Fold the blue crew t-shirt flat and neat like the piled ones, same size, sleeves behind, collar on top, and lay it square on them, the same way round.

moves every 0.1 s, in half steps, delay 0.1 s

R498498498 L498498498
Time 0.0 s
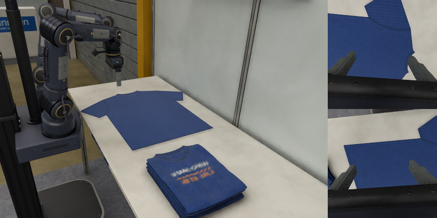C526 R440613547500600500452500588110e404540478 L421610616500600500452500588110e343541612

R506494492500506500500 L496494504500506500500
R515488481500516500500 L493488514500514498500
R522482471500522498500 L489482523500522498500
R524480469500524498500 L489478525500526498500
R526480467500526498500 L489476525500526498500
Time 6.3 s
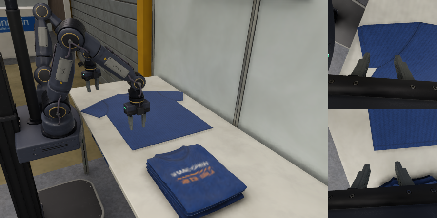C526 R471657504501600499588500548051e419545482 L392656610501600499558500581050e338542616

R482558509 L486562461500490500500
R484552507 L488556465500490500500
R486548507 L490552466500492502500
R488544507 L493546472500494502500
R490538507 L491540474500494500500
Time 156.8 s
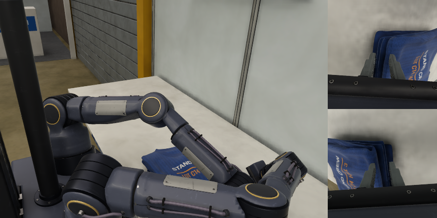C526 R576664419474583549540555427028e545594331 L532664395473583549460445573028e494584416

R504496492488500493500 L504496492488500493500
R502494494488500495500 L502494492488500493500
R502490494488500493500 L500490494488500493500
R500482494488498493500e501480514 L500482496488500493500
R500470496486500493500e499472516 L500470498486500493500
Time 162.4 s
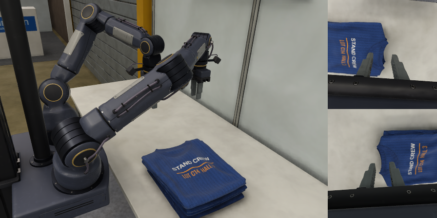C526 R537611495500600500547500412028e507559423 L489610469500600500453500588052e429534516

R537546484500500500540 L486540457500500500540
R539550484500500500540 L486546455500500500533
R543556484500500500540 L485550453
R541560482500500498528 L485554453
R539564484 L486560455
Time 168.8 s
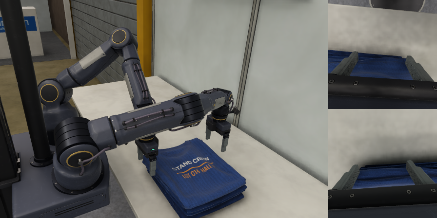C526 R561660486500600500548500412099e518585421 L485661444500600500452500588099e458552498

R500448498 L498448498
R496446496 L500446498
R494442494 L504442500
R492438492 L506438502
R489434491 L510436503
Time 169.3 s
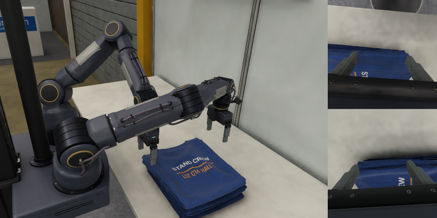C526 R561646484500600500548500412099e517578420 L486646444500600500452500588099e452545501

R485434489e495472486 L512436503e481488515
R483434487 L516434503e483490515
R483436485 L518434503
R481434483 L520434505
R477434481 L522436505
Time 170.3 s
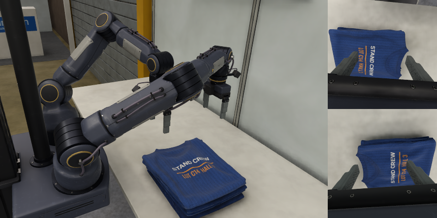C526 R551614476500600500548500412099e511558408 L498614447500600500453500588099e445539502

R479460483 L522460507
R481466485 L520466507
R483470487 L514472505
R488482493 L506484504
hold
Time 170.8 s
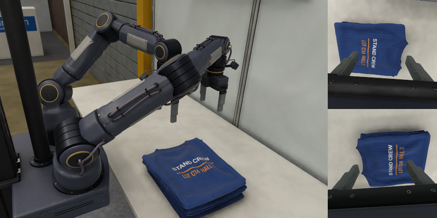C526 R547606472500600500548500412099e509553404 L503606448500600500452500588099e446539502

hold
L498498500
hold
hold
hold
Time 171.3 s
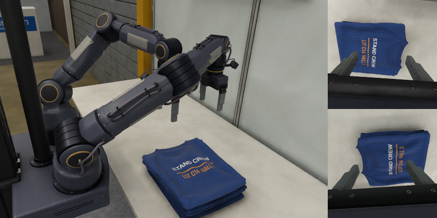C526 R547606472500600500548500412099e509553404 L503606448500600500452500588099e446539502

hold
hold
hold
hold
hold
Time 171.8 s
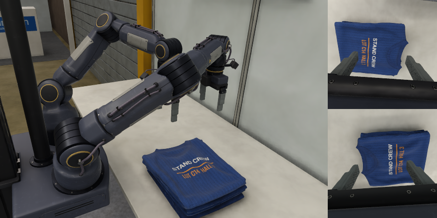C526 R547606472500600500548500412099e509553404 L503606448500600500452500588099e446539502

done
